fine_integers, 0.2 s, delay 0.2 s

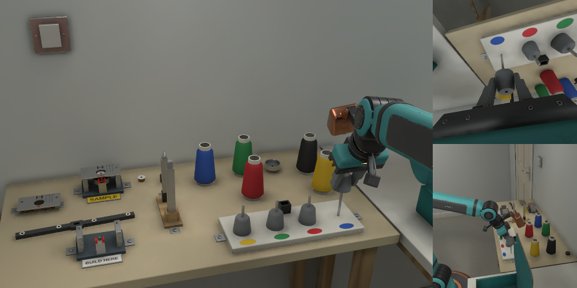R 487 -208 116, 41 -13 -90, 31 95 0, 37. Camera -184 581 734, 74 -48 -47, -54 -84 1
48675,-20807,11610,4205,26651,-932,3738

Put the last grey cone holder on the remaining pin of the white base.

48653,-20848,10206,4206,26644,-926,3062
